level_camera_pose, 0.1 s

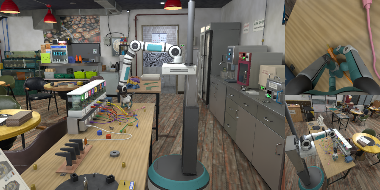R -145 578 2161, 20 86 48, -33 52 -79, 39, tips 0 28 100, 13 -1 143, 16 22 108, -16 22 108, -13 -2 144. Base. Camera 1418, 0 21 98, 100 1 0
R464644790520586548467552421039t500500500i500500500m500500500r500500500l500500500 B500500500

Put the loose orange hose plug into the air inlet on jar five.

R463638789520586548467552421038t500500499i485502491m500500501l514501492
